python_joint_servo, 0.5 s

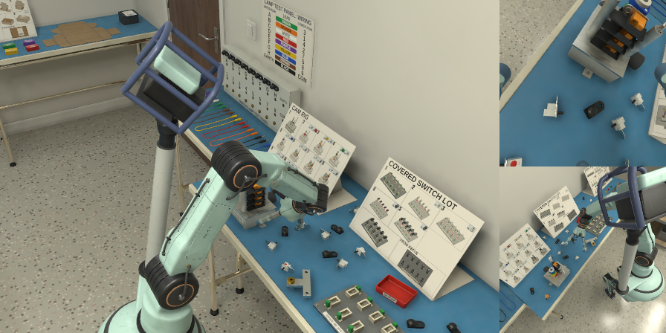R joints -25 16 109 49 60 -35, 307 346 164, -33 63 -70, 88 48 1, 142, tips 0 -82 147, 71 41 146, -71 41 147. Torso joints 189. Base. Camera 88 -1042 1284, 7 83 -55, 100 -9 -1
arm.servo_j([-0.439, 0.274, 1.904, 0.855, 1.044, -0.607])
arm.gripper.move(0.142)
arm.move_thumb(0.000, -0.082, 0.147)
arm.move_index(0.071, 0.041, 0.146)
arm.move_middle(-0.071, 0.041, 0.147)
torso.move(0.189)
base.move(0.000, 0.000, 0.000)

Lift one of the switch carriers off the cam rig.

arm.servo_j([-0.508, 0.351, 1.918, 1.232, 1.123, 0.158])
arm.move_thumb(0.000, -0.082, 0.146)
arm.move_middle(-0.071, 0.041, 0.146)
